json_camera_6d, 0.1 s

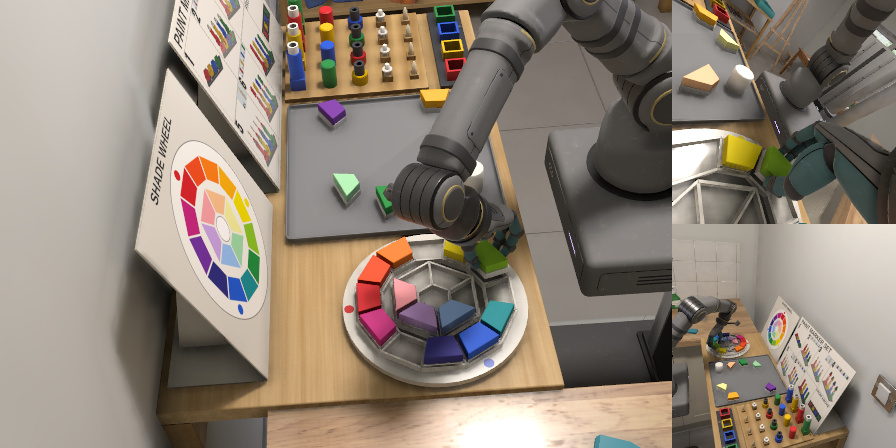R 197 40 1044, 9 67 74, 83 -46 32, 26, tips 13 20 105, 18 58 105, 4 59 105. Base. Camera 865, -8 -67 -74
{"arm": {"position": [0.197, 0.040, 1.044], "rotation": [-0.549, -0.586, 0.596, 0.831, -0.457, 0.315], "gripper": 0.026, "thumb": [0.013, 0.020, 0.105], "index": [0.018, 0.058, 0.105], "middle": [0.004, 0.059, 0.105]}, "base": [0.000, 0.000, 0.000]}

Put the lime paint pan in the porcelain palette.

{"arm": {"position": [0.197, 0.048, 1.052], "rotation": [-0.548, -0.586, 0.597, 0.832, -0.457, 0.316], "gripper": 0.011, "thumb": [0.014, 0.033, 0.101], "index": [0.018, 0.051, 0.104], "middle": [0.004, 0.054, 0.104]}, "base": [0.000, 0.000, 0.000]}
